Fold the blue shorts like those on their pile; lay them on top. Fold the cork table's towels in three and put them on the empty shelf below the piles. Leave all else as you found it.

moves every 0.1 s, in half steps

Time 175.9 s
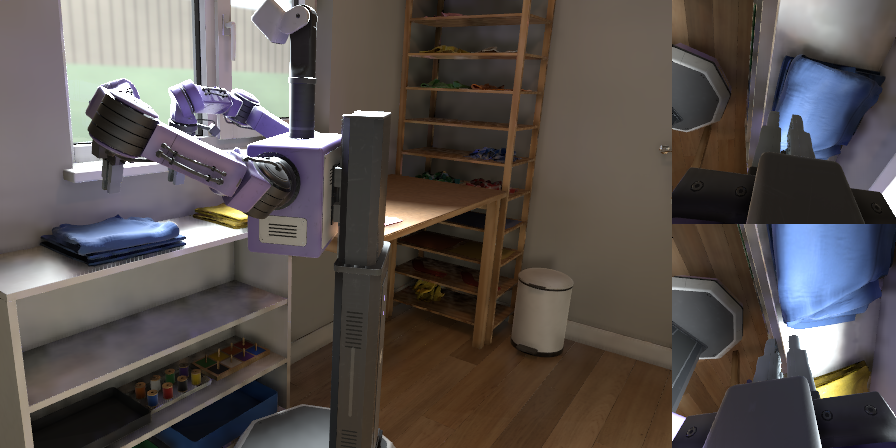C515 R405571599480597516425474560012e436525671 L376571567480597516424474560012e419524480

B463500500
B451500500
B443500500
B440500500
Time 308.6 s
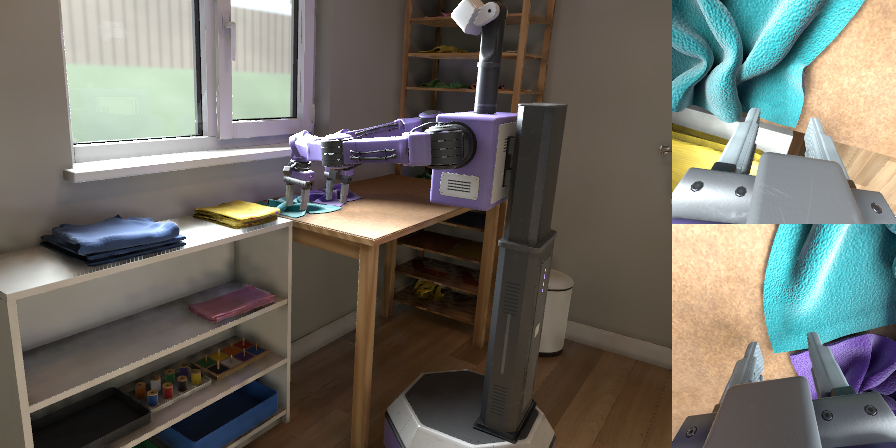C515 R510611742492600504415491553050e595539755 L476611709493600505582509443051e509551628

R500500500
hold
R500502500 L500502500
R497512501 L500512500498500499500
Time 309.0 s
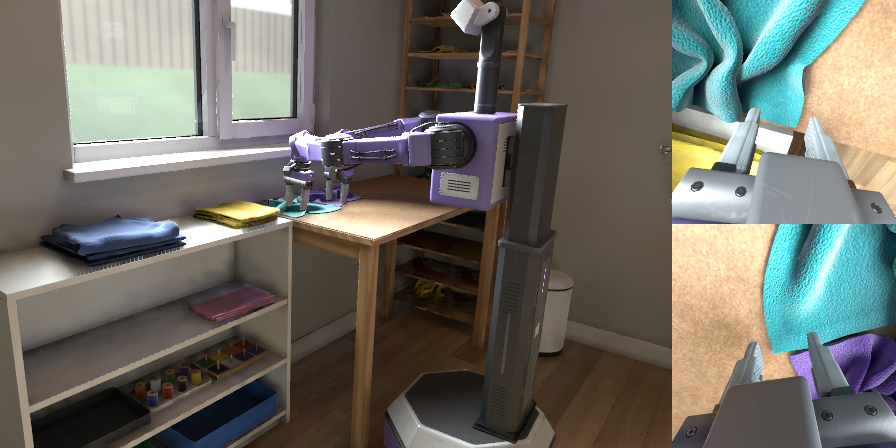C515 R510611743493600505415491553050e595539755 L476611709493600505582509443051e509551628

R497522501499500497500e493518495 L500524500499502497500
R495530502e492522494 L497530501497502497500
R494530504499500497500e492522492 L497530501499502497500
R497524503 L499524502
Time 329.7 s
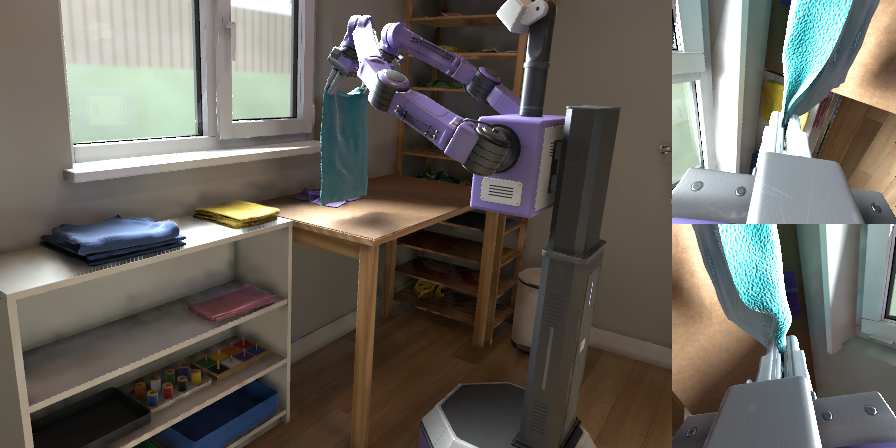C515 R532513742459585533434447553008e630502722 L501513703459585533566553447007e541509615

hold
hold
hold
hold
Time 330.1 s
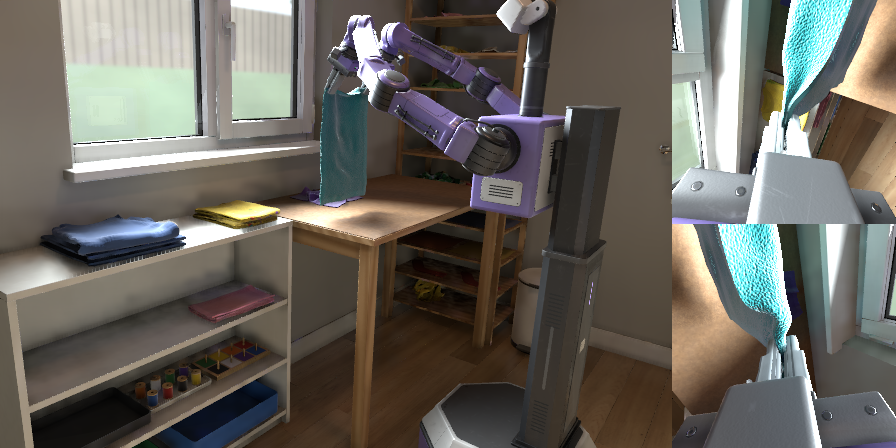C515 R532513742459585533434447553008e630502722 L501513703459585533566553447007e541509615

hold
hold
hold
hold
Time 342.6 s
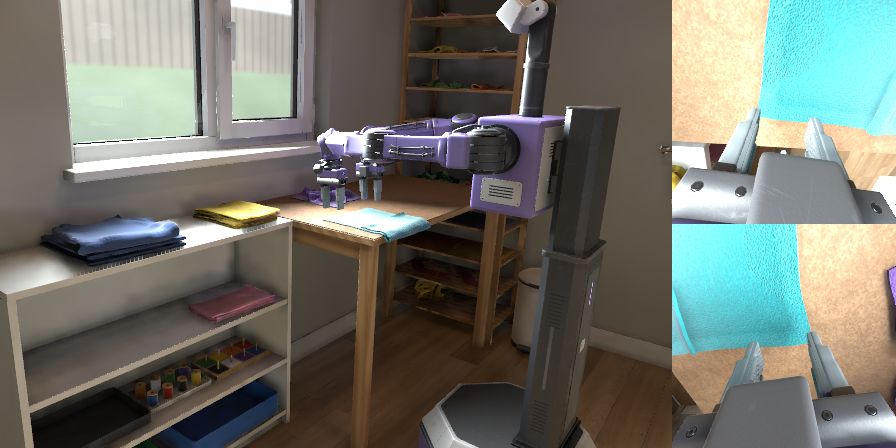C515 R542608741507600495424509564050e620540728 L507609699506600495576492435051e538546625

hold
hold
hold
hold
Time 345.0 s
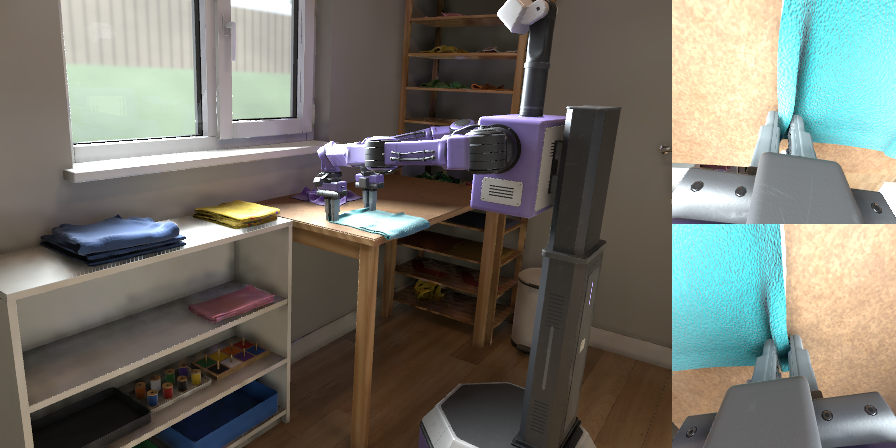C515 R542619741506600495423508563015e619545727 L508619699506600495576493436014e539551626

R506506496500500500495 L506506496500500500496
R506506496 L506504496
R507506494501500498493 L506506496500500500496
R507506494 L507506494
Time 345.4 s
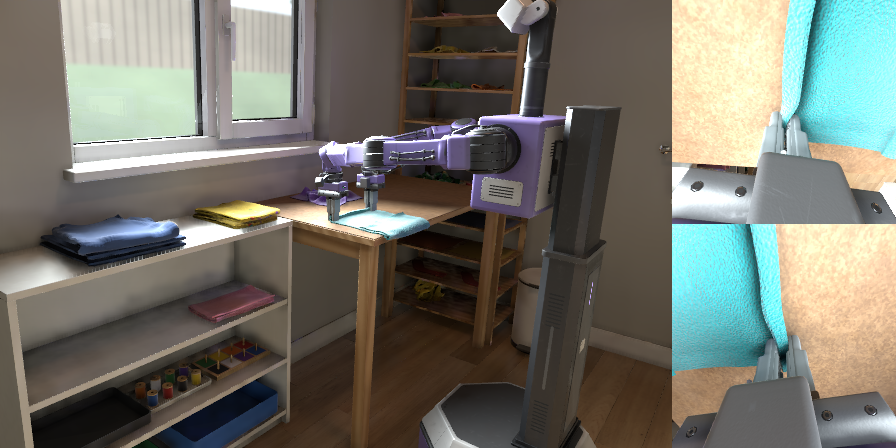C515 R543619740506600495423507563011e620544728 L509619698505600496577493436006e538551624

R506506496 L505506493
L504506495
R503506497
hold
hold
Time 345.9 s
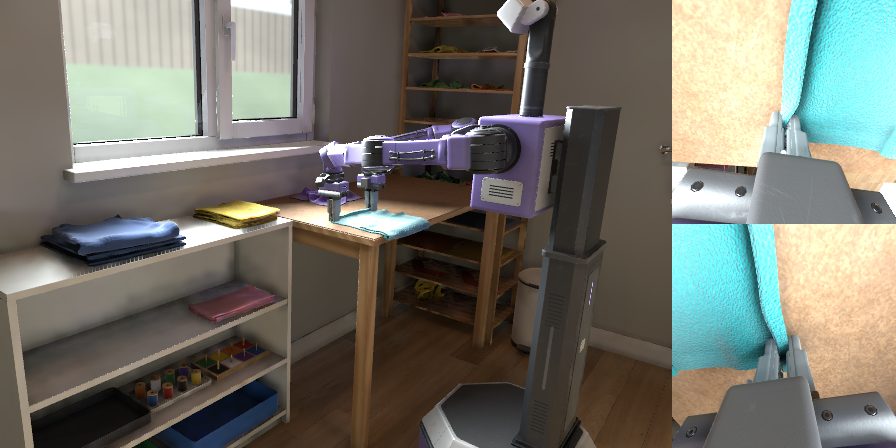C515 R544619740506600495423508563011e621544729 L509619697505600496577493436006e537551623

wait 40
R503506499
hold
hold
hold
hold
hold
hold
hold
hold
hold
hold
hold
hold
hold
hold
R504494495499500502500 L506494496500500500500
R508482492501500503500 L510482493501498503500
R510472491503498503500e523480523 L513472490503498503490
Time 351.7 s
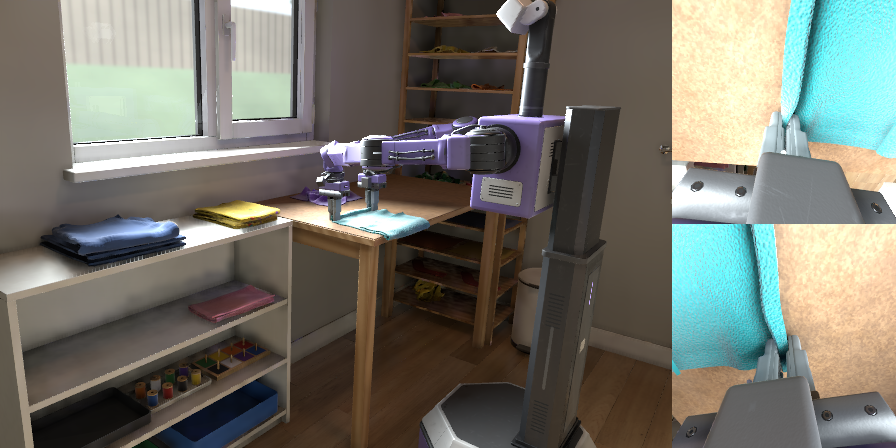C515 R544618739505600495423507563011e622542731 L510618697505600496577494436006e535550621

R510466491505498504500 L511468490505498504500
R509466491504498506500 L511468490505498504500
R509466491504498506500 L511466490505498504500
R517464486506498507500 L520464485506500507500
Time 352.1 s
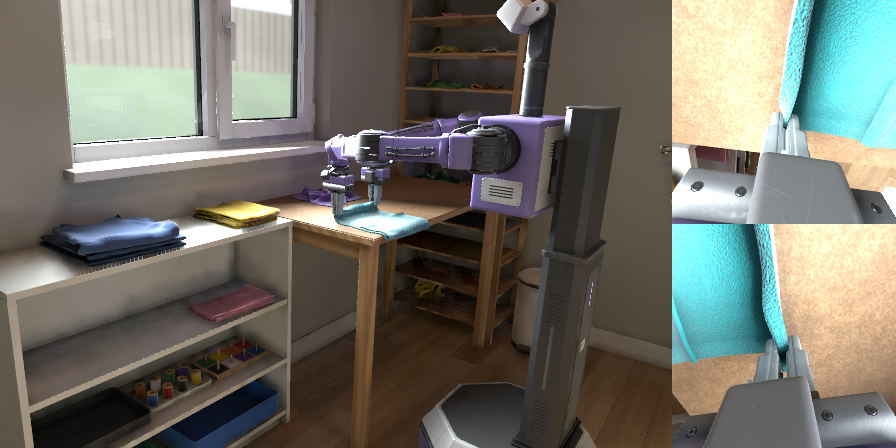C515 R546611738502600498422502562012e627538735 L512612695502600499578498437005e532546615

R526462476508500508500 L526460476508500508500e476478450
R533458471508500508500 L533460469507500510500e475480443
R534458467507500510500 L534458467507500510500
R533458469507500510500 L533458469507500510500
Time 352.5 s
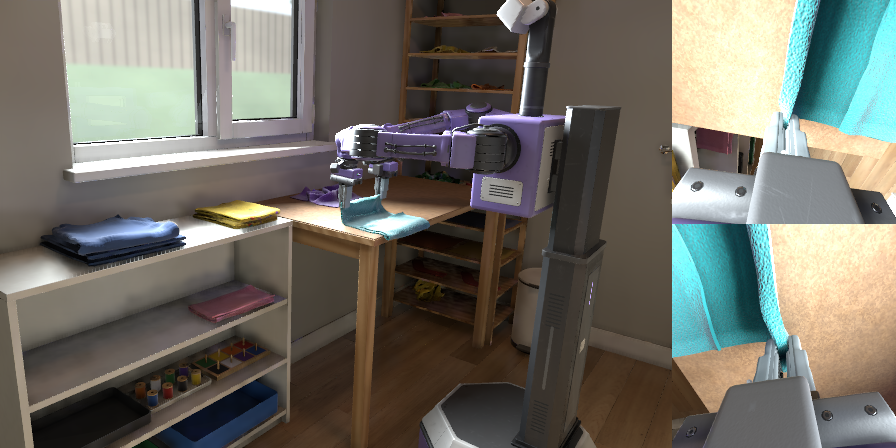C515 R551604733496600503422495562012e635530739 L518604690496600504578506437005e528542605

R535460470507500510500e547466518 L533460469507500510500
R539466467509500510500e545468516 L537466466510500511500
R541472461511500514500e550470516 L541472461511500514500
R545476459513500515500e547470512 L545478459513500515500
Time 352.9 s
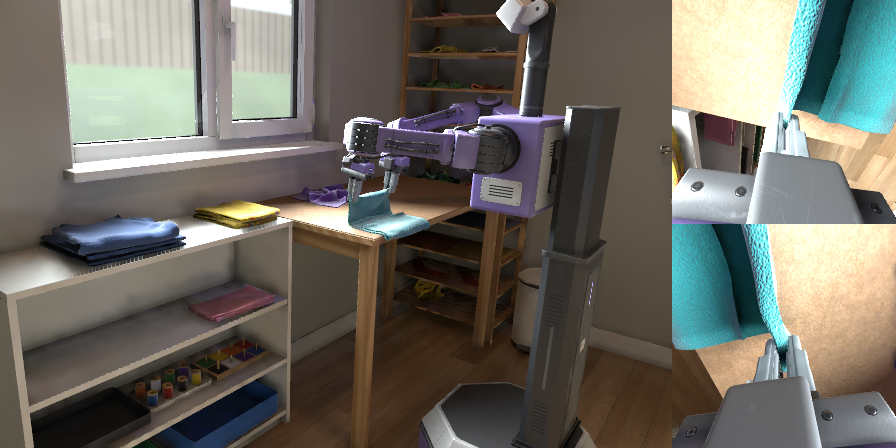C515 R558597727488599509423485562012e644523743 L524598684488599510577515438005e525537595

R542480460513500515500e543476511 L544480460513500515500
R529488474509500510500 L529488474509500510500
R515496487 L512494488
hold
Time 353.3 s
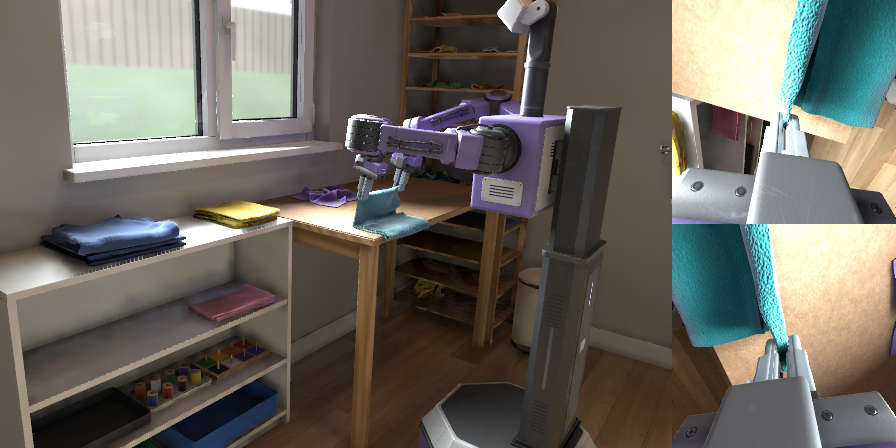C515 R564594721481597515424475560012e650520744 L530595679481597516575525439005e525535588

hold
hold
hold
R500498500
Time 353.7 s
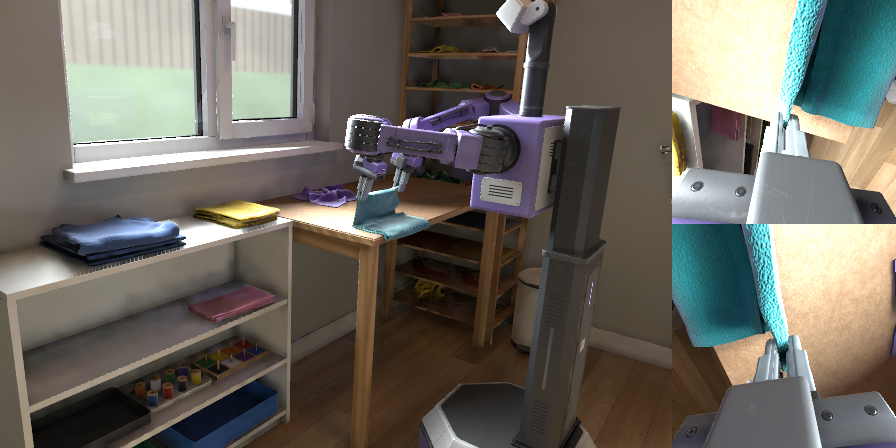C515 R564595721481597515424476560012e650520744 L530595679481597515576524439005e525535588

hold
R501500498 L503502499501500503500
R515504487503500503500 L513506490504500506500
R529508474506500507500 L525512478509500510500
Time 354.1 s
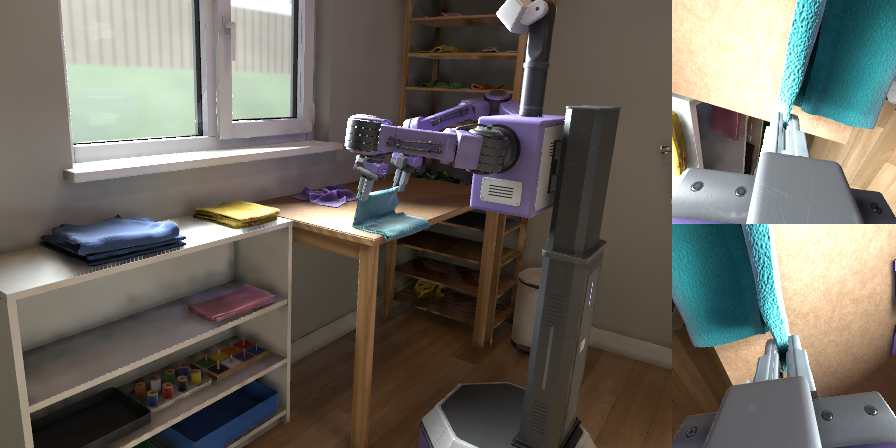C515 R565595721481597515424475560012e650520744 L531595678480597516575526439005e525535588

R540512465509500510500 L531516470510500511500
R543512462509500510500 L533520469510500511500e498512466
R543512462508500508500 L533520469510500511500e500514476
R540514465508500508500e514498504 L533522471510500513500e499514478
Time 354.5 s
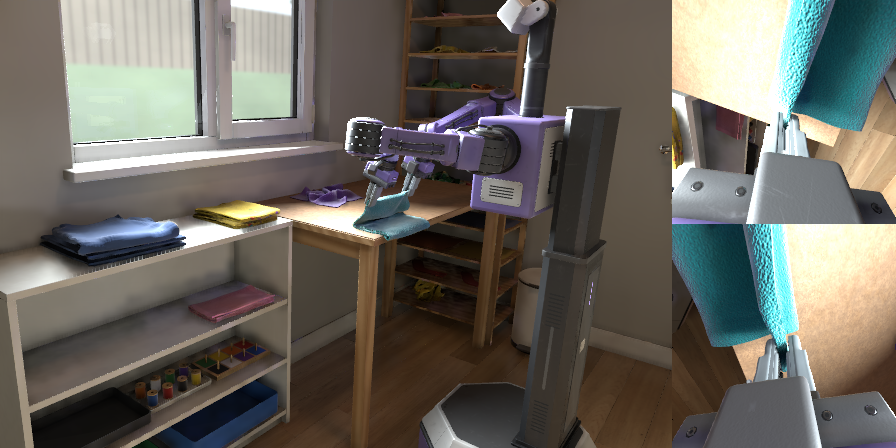C515 R573597714474595520426467559012e654518745 L537599673473594522573535441005e525537582

R533518469506500507500 L529522474509500510500e500514480
R531528474505500504500 L525526478505500509500
R525530478503500503500 L522526481506500507500
R524530480503500503500 L522526481504500506500
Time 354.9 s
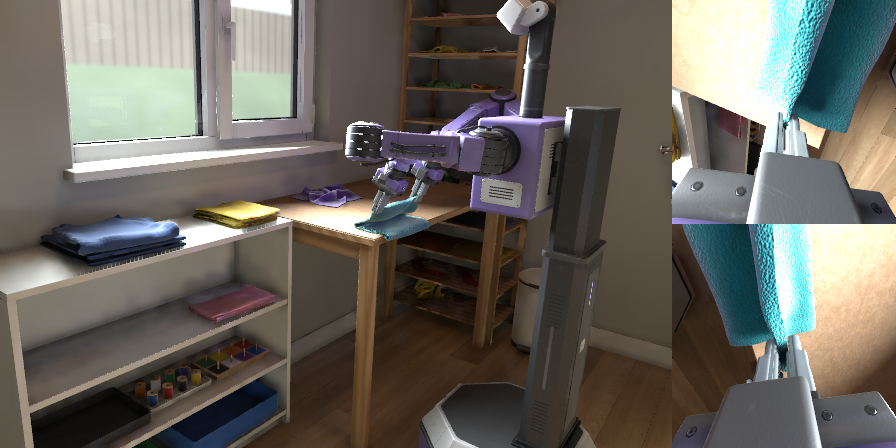C515 R578601709471593523427463558012e655519745 L542603668467591526570542443005e524539579

R525532478503500503500 L522526479506500507500
R525530478503500503500 L522526479506500507500
R524530480505500504500 L522526481506500507500
R524530480505500504500 L522526481505500504500
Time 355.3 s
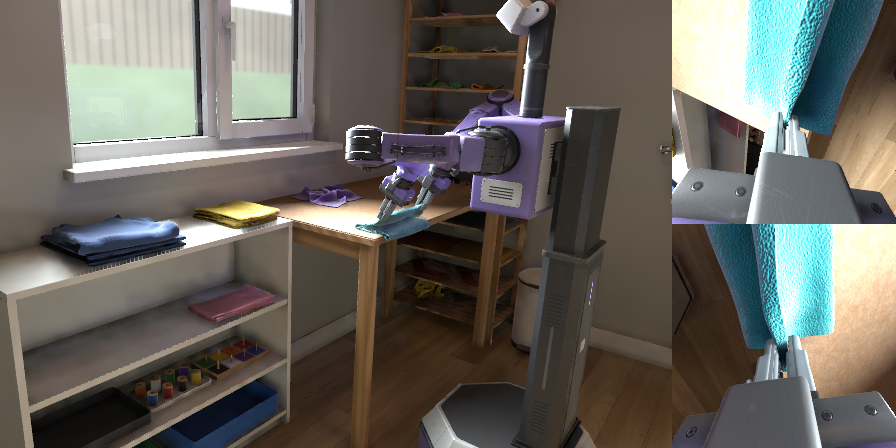C515 R583607705468591525429460557012e653520745 L546608665464588529569547444005e524541578

R524532480503500503500 L522526481504500506500
R522530479503500503500e485518504 L522524481504500506500
R515520485e489516504 L514518489e500516500
Re496508505 L507508494
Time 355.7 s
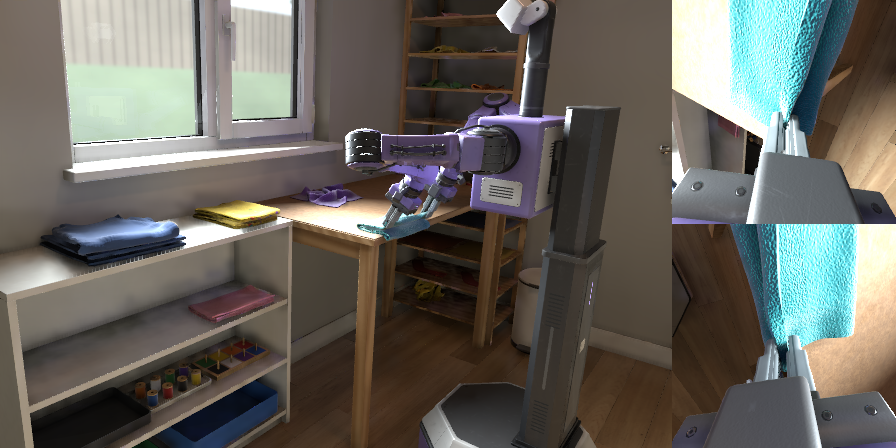C515 R587612702466590527429457556012e650523745 L550612662461587531567550445005e524544578

hold
L500500500502500501500
hold
hold
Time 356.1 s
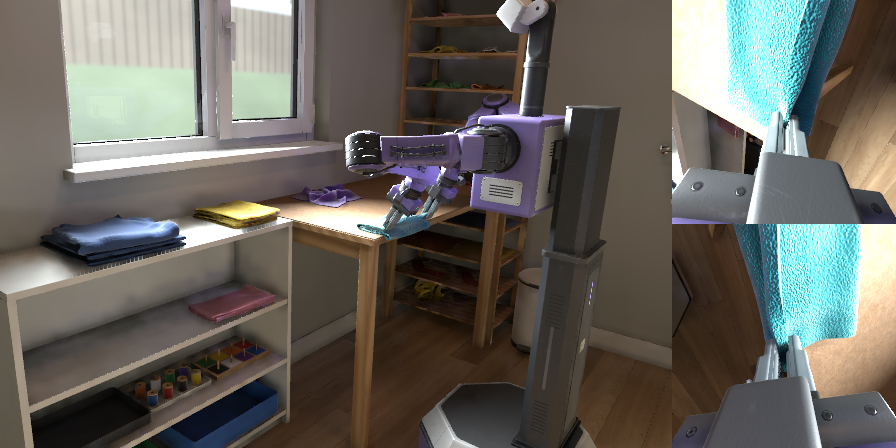C515 R587613702466590527429457556012e650523745 L550613661461586532567550446005e525545578

R500498500499500502519 L500498500500500500522
hold
R502500501500500500500 L500498500
hold
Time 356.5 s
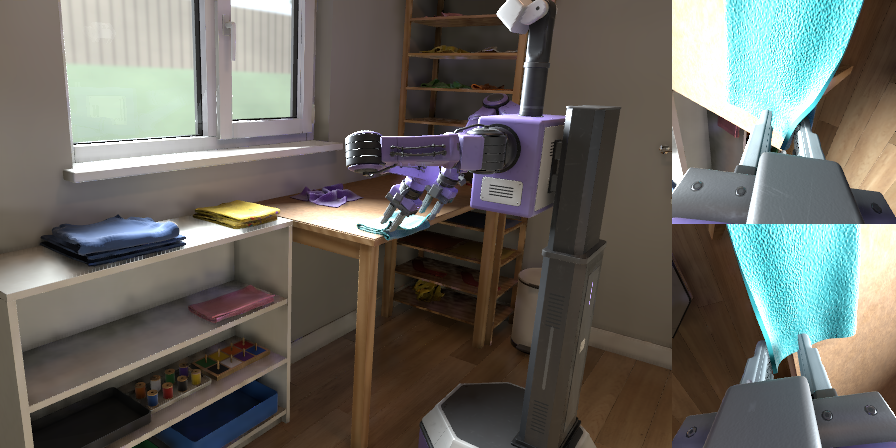C515 R587613702466590527430457556031e651523746 L550613661461586532567550445027e525545578

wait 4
R501500498
hold
hold
hold
B496500500
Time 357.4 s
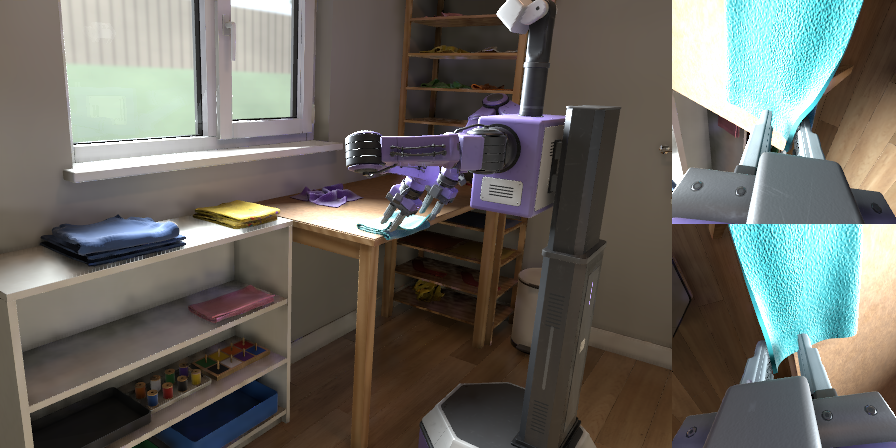C515 R587613701466590527430457556031e650523745 L550613661461586532567550446027e525545578

B483500500
L503498497 B467500499
B456500497
B454500496
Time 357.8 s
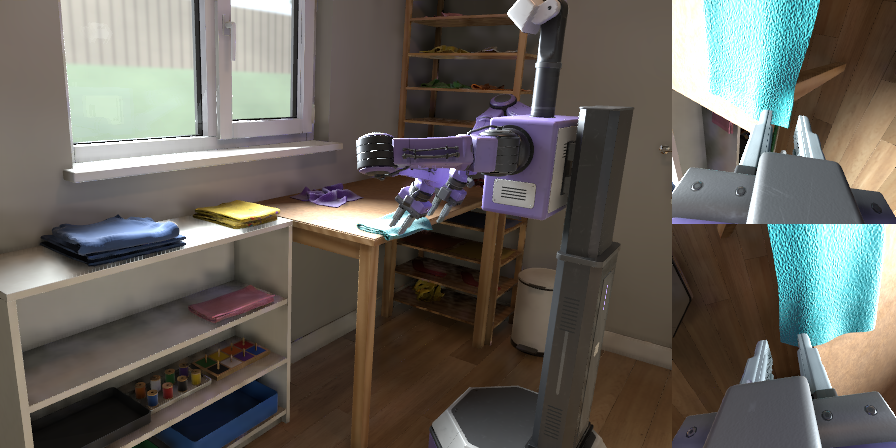C515 R596613694466590527429457556031e659523738 L559613654461587531568550446027e534544570

B461500497
B477500497
hold
hold
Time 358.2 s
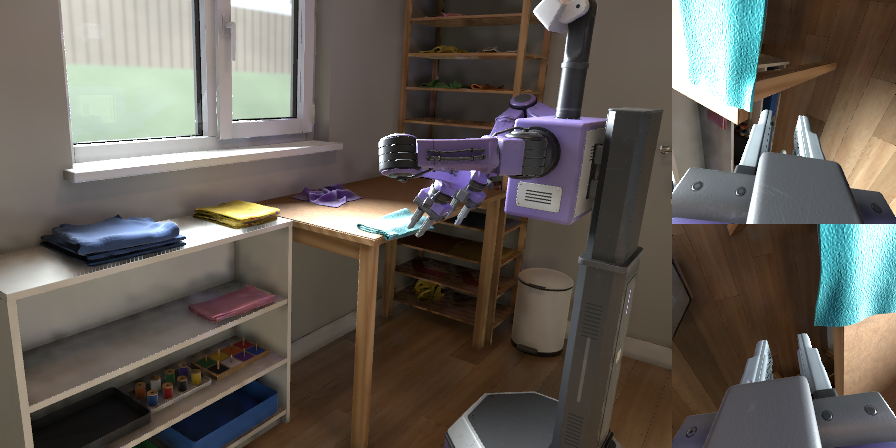C515 R606612687466590528430456556031e669523731 L569612647461586532567551445027e542544564

hold
hold
hold
hold
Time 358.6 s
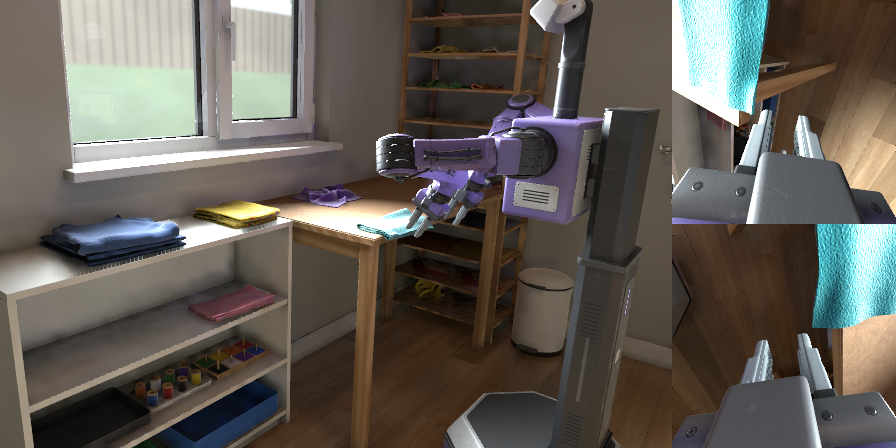C515 R605612688466590527430456556031e668523732 L568612647461586532567550445027e542544564

hold
hold
hold
hold
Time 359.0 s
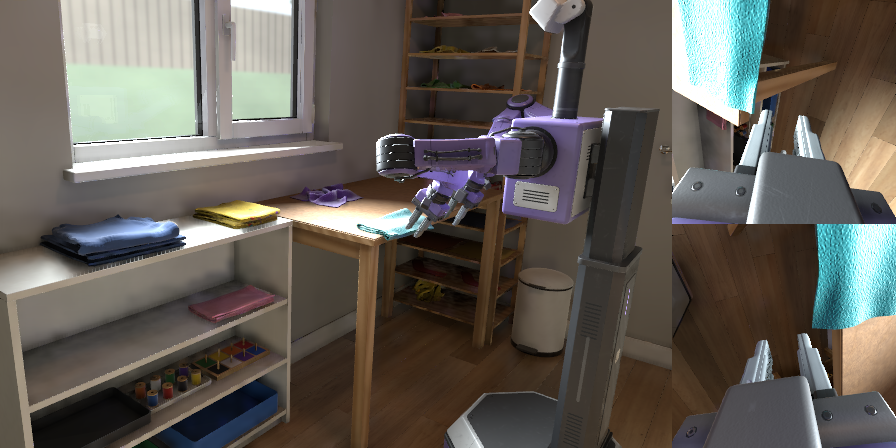C515 R605613688466590527430457556031e668523732 L568613647461586532567550445027e542544564

hold
R492506503508500508505 L498504505506500507509
R484510506514500517512 L494510513513500515516
R479512508518500523500 L494514515517500521500
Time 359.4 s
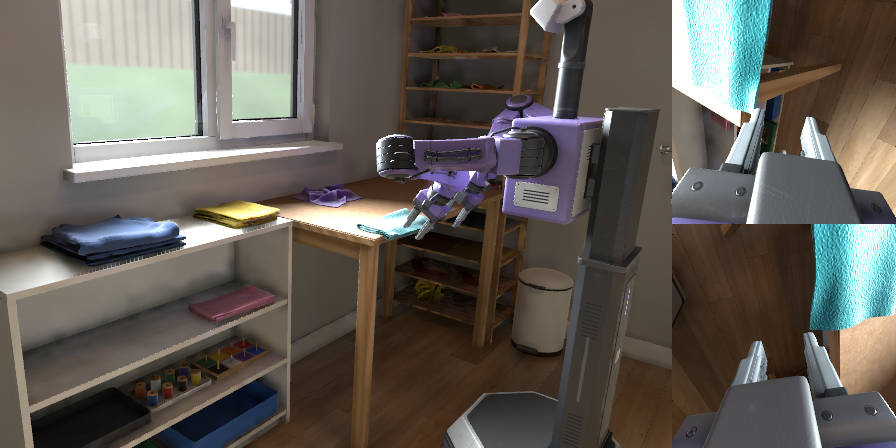C515 R604614688462587531432451554043e666524731 L567613648458584534565555447043e542545565

R477512507520500524508 L493512516517500521508
R477512507520500524500 L494512515517500521500
R477512507520500524507e465530491 L493512516517500521507
R477512507520500524500 L494514515517500521500
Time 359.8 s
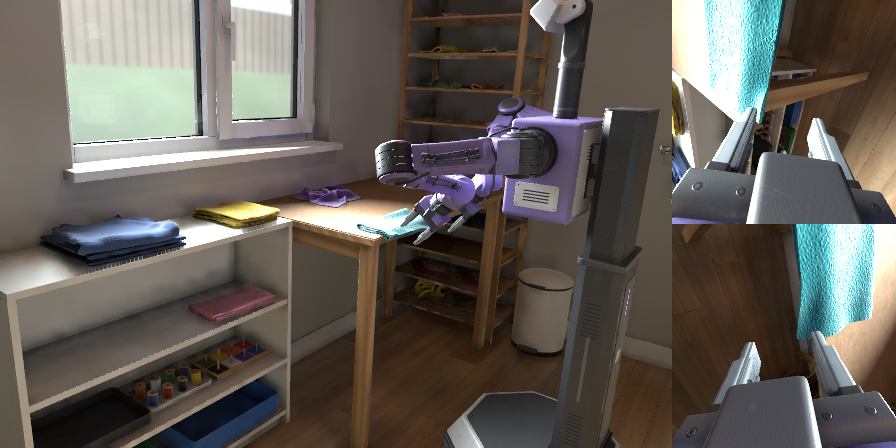C515 R599616690449576541441435547058e659527729 L566616651447573543557568454058e542550568

R477512507520500524507 L494512515517498521507
R476512509519500526500 L494512515517498521500
R477514507517500525508 L494512515517500521508e506534516
R479514508518500523500 L491512516517500521500
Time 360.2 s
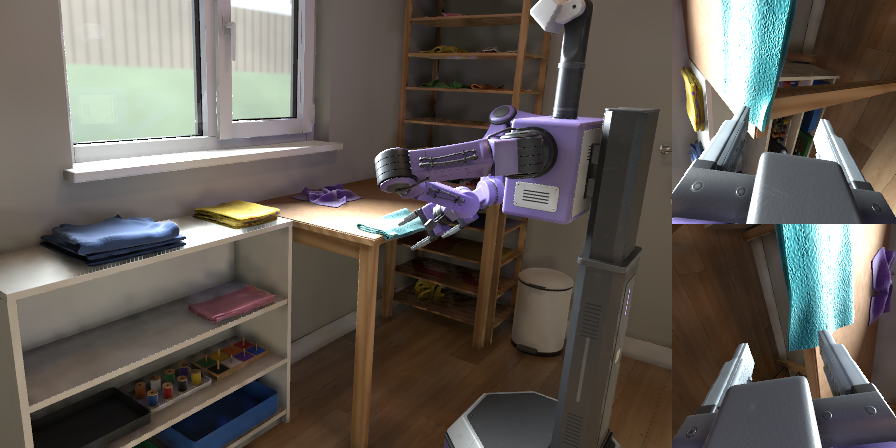C515 R595618691438561550452421539073e653534726 L565618654437560550547580463073e543555572

R479512508519498522500 L491514516517500521500
R477508512516500518500 L486510516514500517500
R478506514510500513500 L484506517510500511500
R479504517507500510500 L479504517506500507500
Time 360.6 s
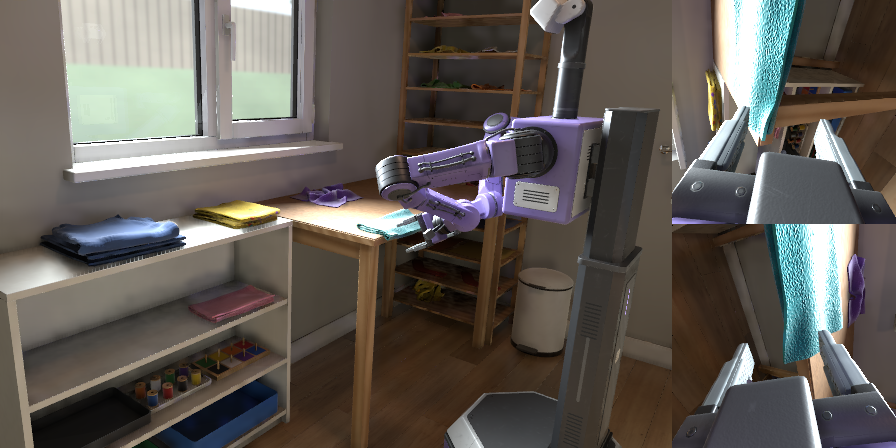C515 R591620693432548555462412530073e649540724 L562620657431548555538588470073e544559575

R479504517506500507500 L478504519504500506500
R479504517506500507500 L478504519506500507500
R478504519506500507500e498508499 L477504516506500507500
R478502519e500504500 L477502516
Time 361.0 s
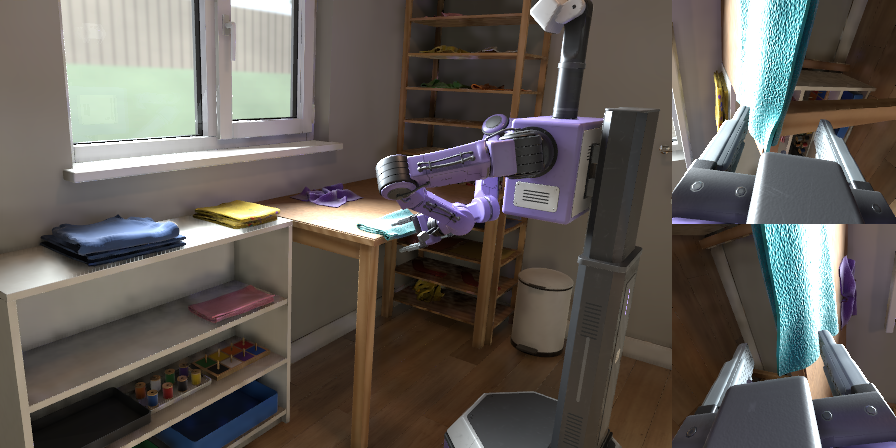C515 R587621697430543556467410527073e648541723 L558621661429543556534590473073e544559577

R477500518 L478500519
R477498516 L478498519
R479500517 L479500517
R479498517 L477498516
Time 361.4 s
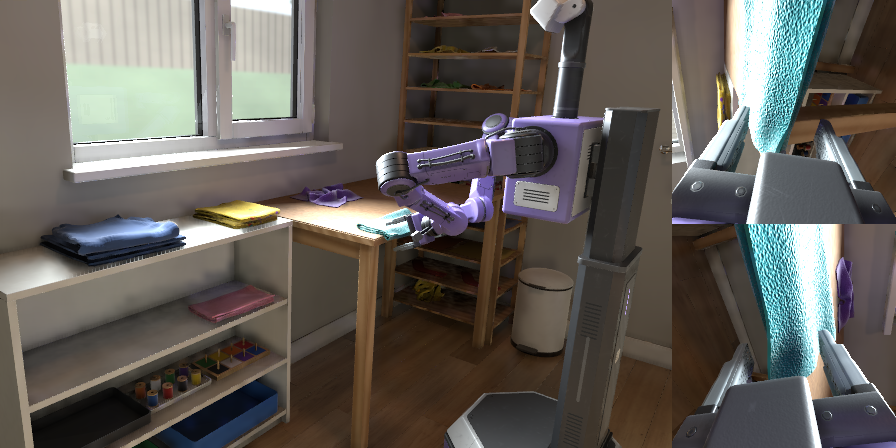C515 R583621700429542557467409526073e647540723 L554621664429542556533591474073e544557578

R479498517500500500493 L479498517500500500493
R487494510 L486494511e499498497
R496490505500500500494 L496488505500500500494
R503484499 L501486498
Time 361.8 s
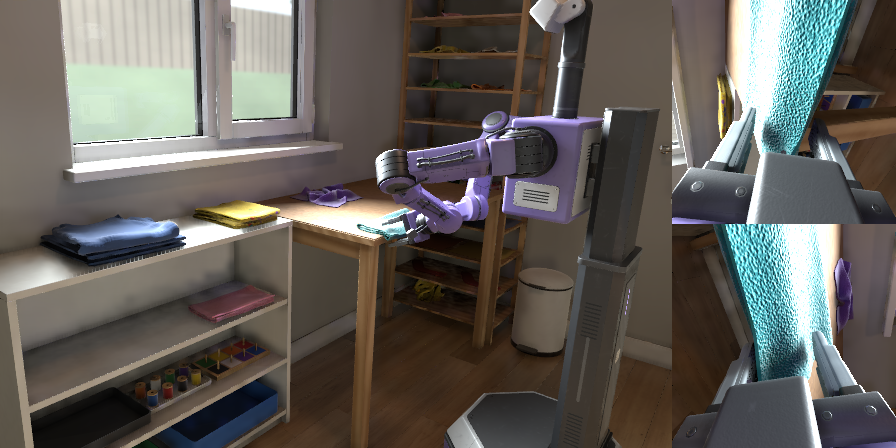C515 R580620702429542557467409526060e647538723 L551620666429542556533591474060e544556578

R503484499500500500493 L503484497500500500493
R503484499 L503484497
R501486498500500500494 L503484499500500500494
R502484496 L503484499
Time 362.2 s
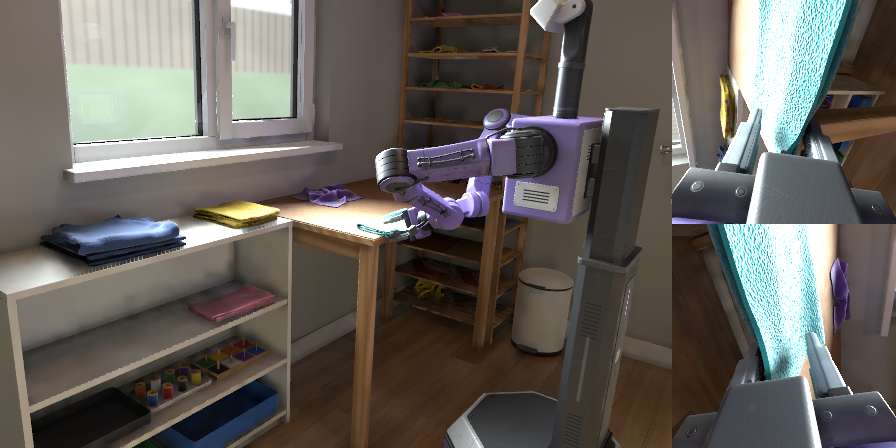C515 R580617702429542557467409526047e648536724 L552617666429542556533591474047e543555577

R502484496500500500494 L501484498500500500493
R503484499 L503486497
R503486499500500500491 L503486497500500500492
R503494499 L503494499
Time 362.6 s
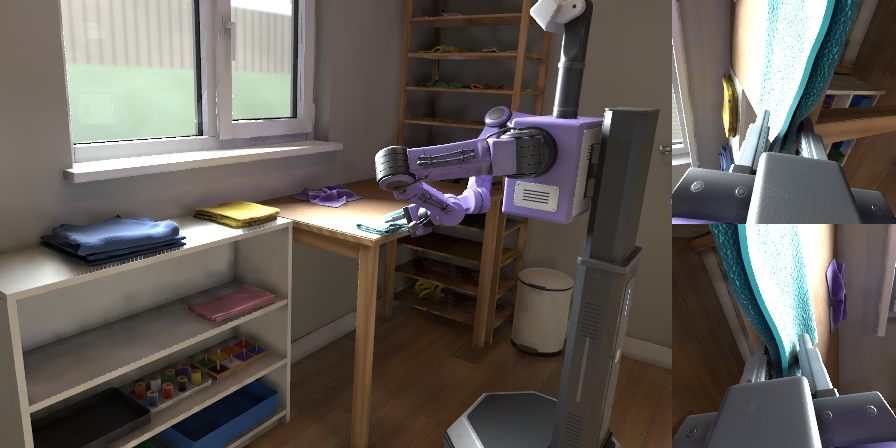C515 R581614701429542557467409526032e649534724 L552615665429542556533591474032e543554576

R503502499500500500492 L501500498500500500490
R503506497 L503506499
R503508497500500500490 L503508497500500500491
R503508497 L503508497
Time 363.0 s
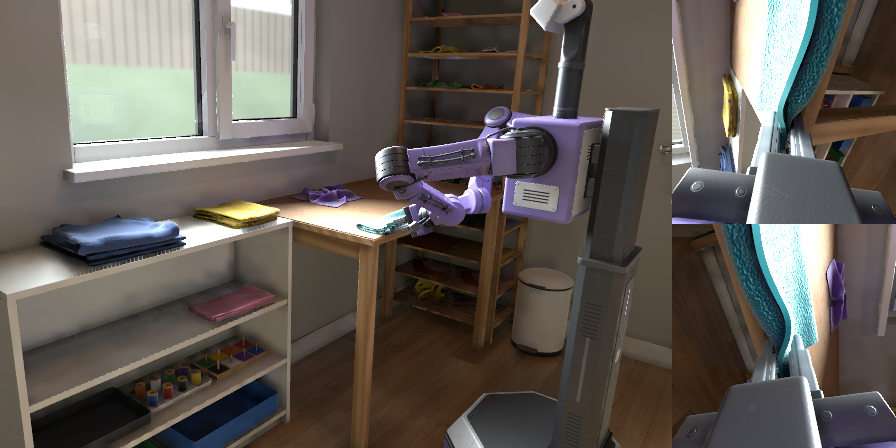C515 R581615701429542557467409526016e649534724 L552615665429542556533591474013e543554577

R503508499500500500492 L503508497500500500494
R503506499 L503508499
R503506499 L503508499
hold
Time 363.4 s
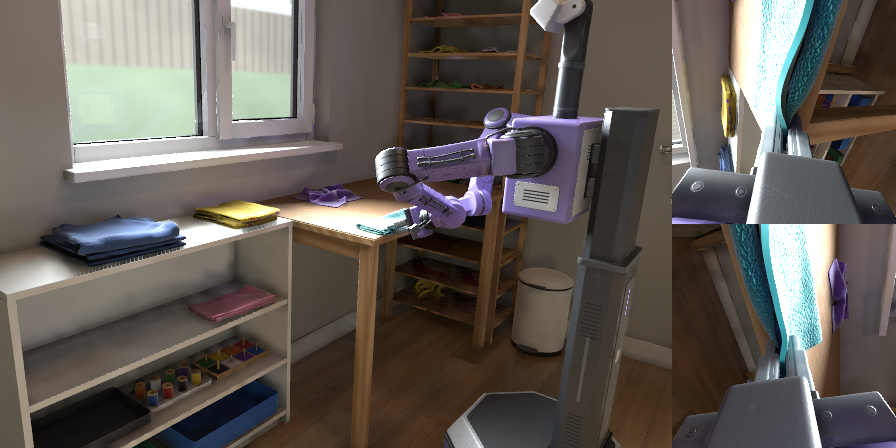C515 R582616701429542557467409526011e648535724 L553616665429542556533591474009e543555577

L501502498
hold
R500500500500500500495
hold
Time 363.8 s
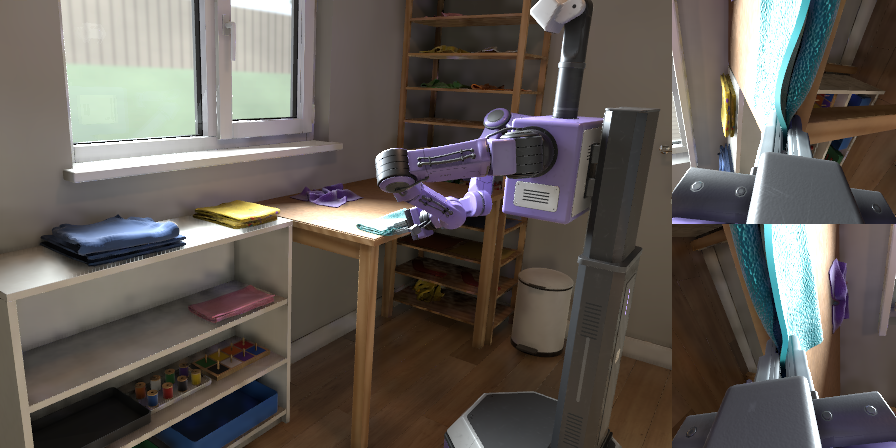C515 R582617701429542557467409526008e648536724 L553617665429542557533591474009e543555577

hold
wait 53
R500482500 L499480502
R497462501 L497462503
R496446505e522464510 L496446505
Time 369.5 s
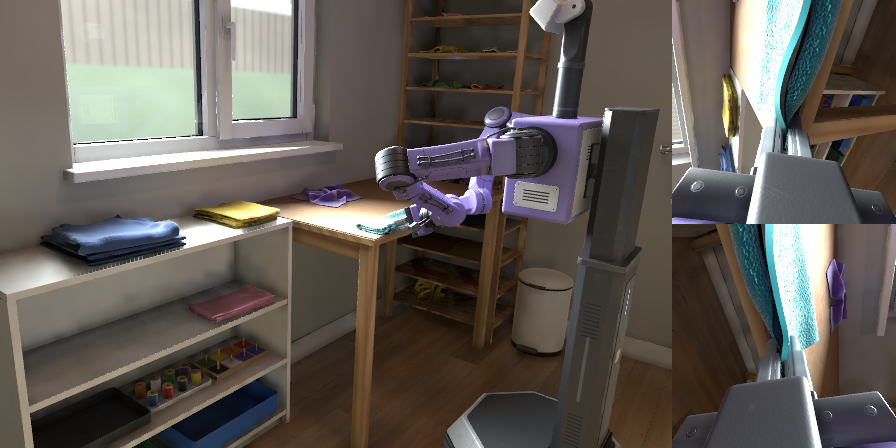C515 R582614701429542557467409526008e649533724 L553614665429543556533591474009e543553576

R494446504 L496446505
R492450508 L492448508
R487454510499500497500 L487452510
R486456511 L484456511498500499500
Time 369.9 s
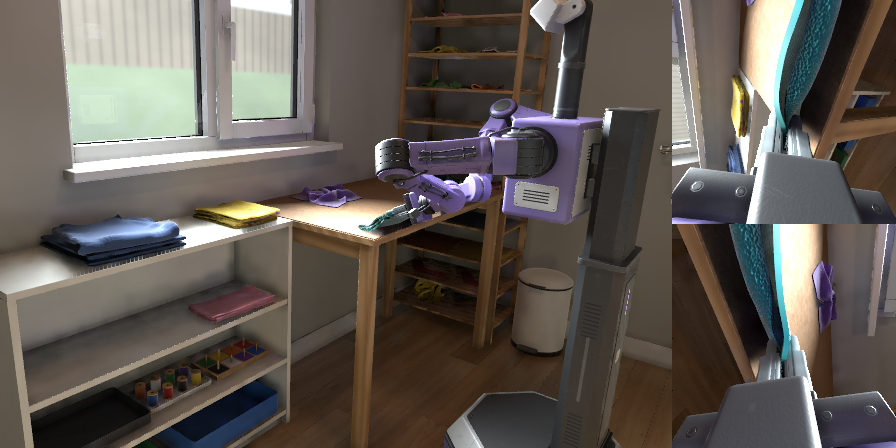C515 R580604702429542556467409526008e653527725 L551604666429543556533590473009e542548574

R484456511 L486456511e498478490
R486456511498500499500 L486456511499500497500
R485456513496500498500 L485456513499500497500
R485456513 L484456512
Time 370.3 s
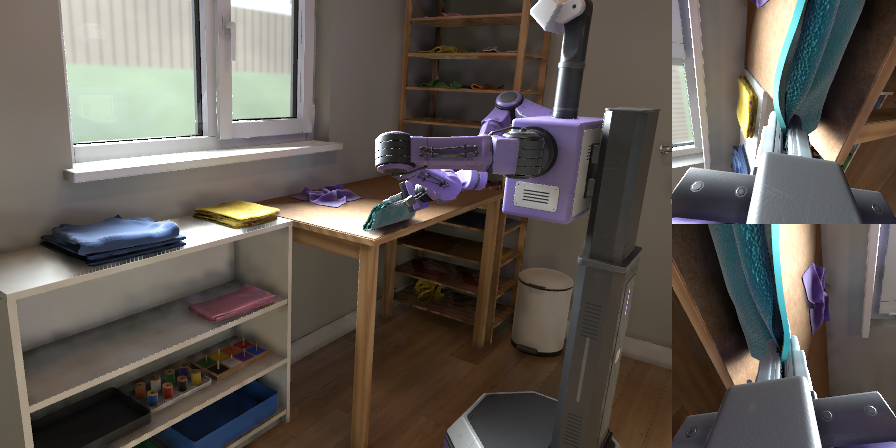C515 R577596704430544556466410527008e657520725 L549596668430544556535590473009e542543573

R485456513499500497500e523474502 L485456513498500499500
R487456510499500497500e524478504 L487456510
R490456507 L490456507497500497500
R493454506498500499500 L493454506
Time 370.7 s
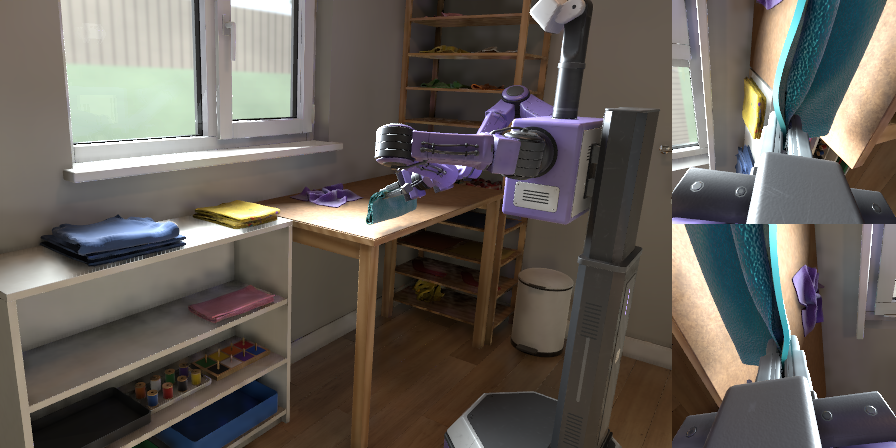C515 R575588706430546555464411528008e661515726 L546588670430545556536589472009e542539571

R494458504499500497500 L494458504
R496470505 L497472503
R497486503498500499500 L497488501
hold
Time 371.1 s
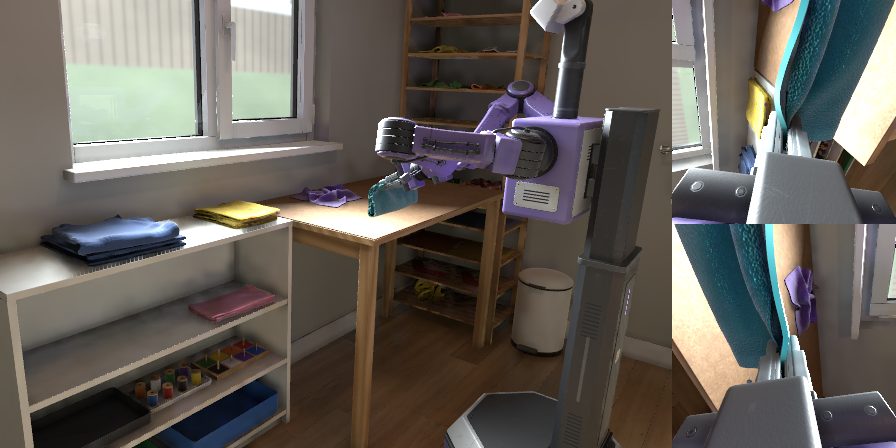C515 R574582707431547555463412529008e664512725 L545582671431546555536589471009e542535570

hold
hold
hold
hold
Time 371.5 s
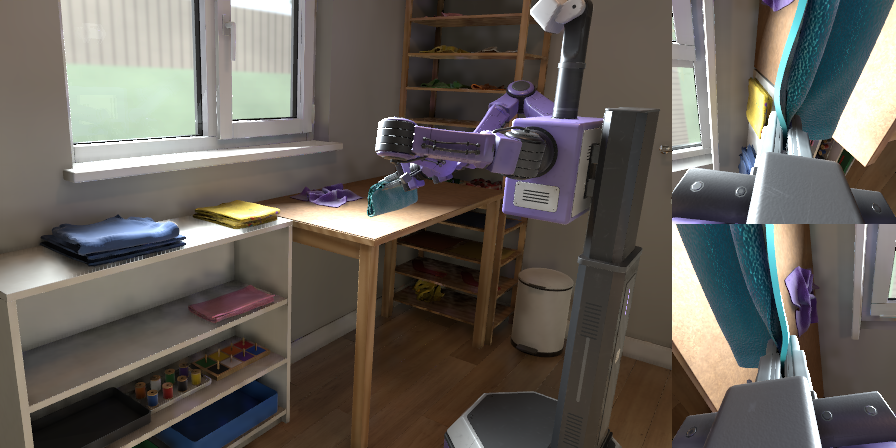C515 R574582707431547555464412529008e664512725 L545582671431546555536589471009e542535570

L502500501498500499500
hold
hold
hold
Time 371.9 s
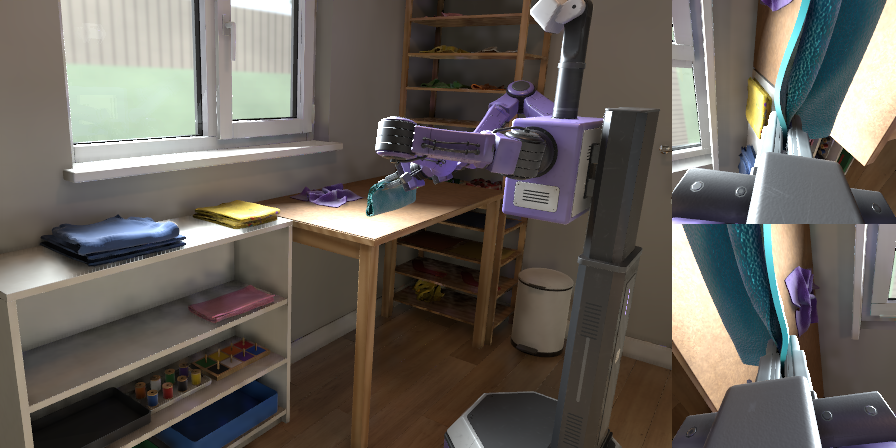C515 R574582707431547555464412529008e664512725 L545582671431547555537588471009e542535571

hold
hold
B500500502
B501500507
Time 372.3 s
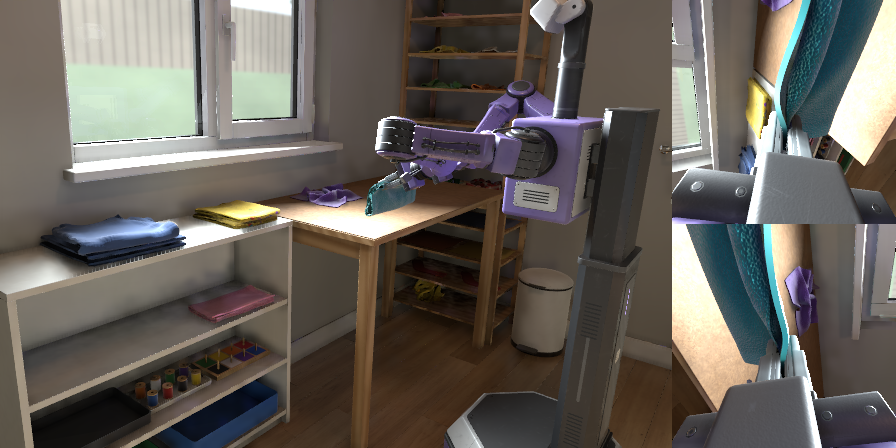C515 R574582707431547555463412529008e664512725 L545582671431547555537588471009e542535571

B502500515
B503500523
R499500497 L497500497 B504500530
R499500497 B505500537
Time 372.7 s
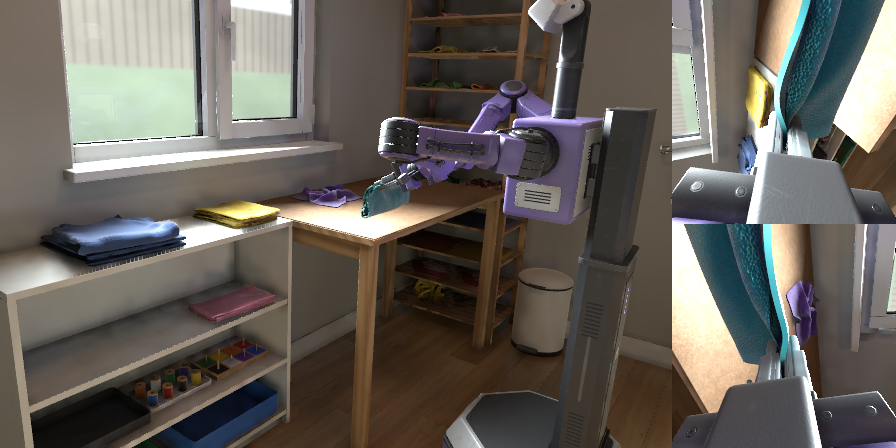C515 R567582702427547551462412527008e656512726 L541582664428547551538588473009e544535564

B506500543
B507500549
B508500555
R498500499 B508500561
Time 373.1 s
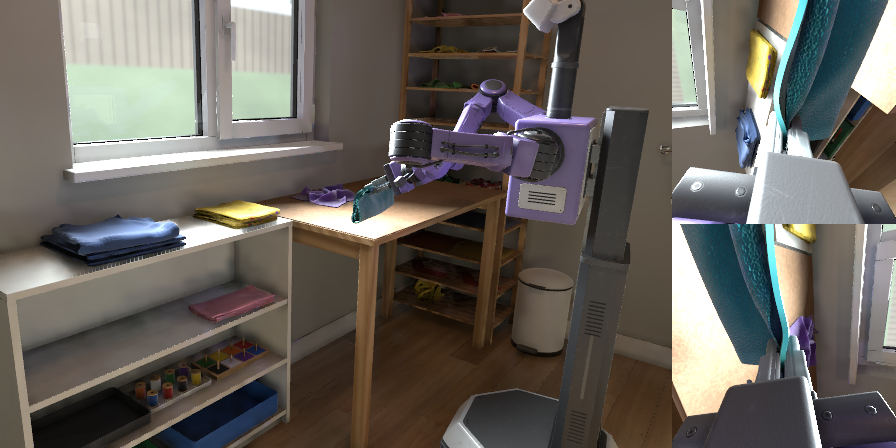C515 R552582688421547540459412522008e637512725 L531582647421547540542588478009e548535548

R499500497 B509501565
L499500497 B510501570
B510501574
B510501577
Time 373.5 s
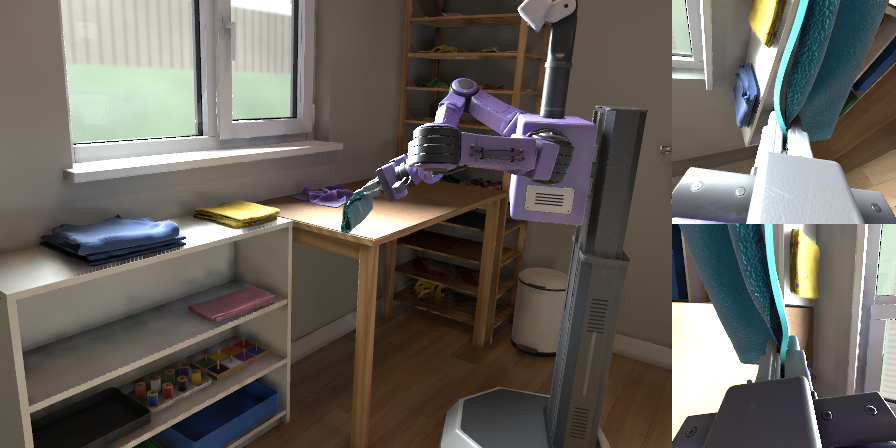C515 R534582665415547523455412513008e610512718 L522582621415547523545588487009e559535527

L501500498502498501500 B511501580
B512501583
B512501585
B512501586
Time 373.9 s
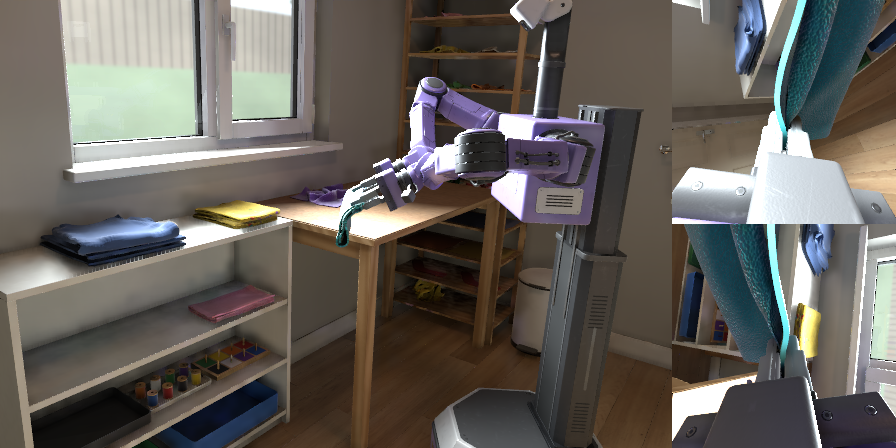C515 R520582634412547502453412502008e580512703 L519582588412547502547589499009e577535507

R501500498 B512501587
B512501587
B511501586
B511501585
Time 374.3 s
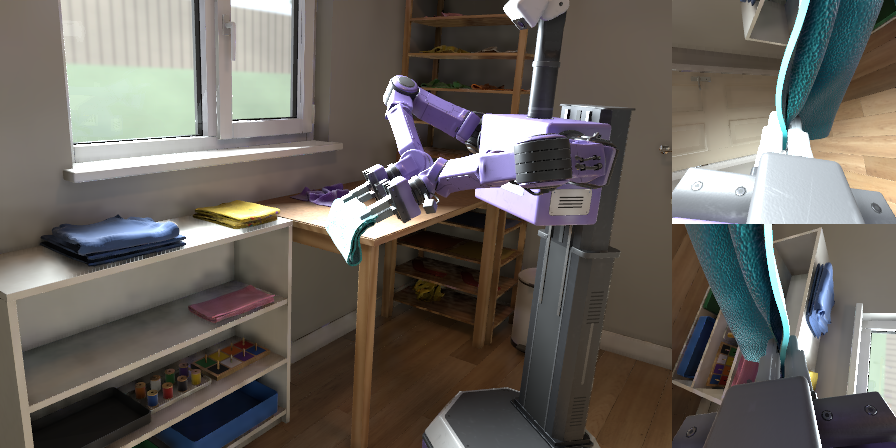C515 R513582599414547480454412490008e554512681 L524582554414547479545588511009e601535490

B511501584
B512501581
B511501578
B510501574
